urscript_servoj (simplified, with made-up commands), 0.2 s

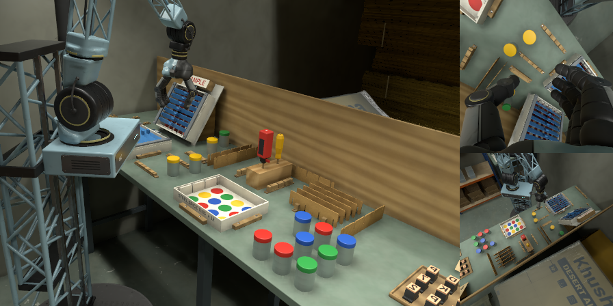R joints 6 6 63 131 -1 46 -113, 288 366 286, -7 5 -100, -98 16 8, 66, tips 0 -46 176, 30 44 178, 0 43 179, -30 44 178. Torso joints 564. Base. Camera 480 -1136 672, 2 93 -37, 100 0 6
servoj([0.1002, 0.1066, 1.1053, 2.2871, -0.0102, 0.8022, -1.9690])
rq_move(145)
set_thumb([0.000, -0.046, 0.176])
set_index([0.030, 0.044, 0.178])
set_middle([0.000, 0.043, 0.179])
set_ring([-0.030, 0.044, 0.178])
set_torso([0.564])
set_base([0.000, 0.000, 0.0000])

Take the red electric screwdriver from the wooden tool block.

servoj([0.1417, 0.1175, 1.0591, 2.2751, -0.0246, 0.8137, -1.9702])
set_ring([-0.030, 0.043, 0.178])
set_base([0.000, 0.000, -0.0003])
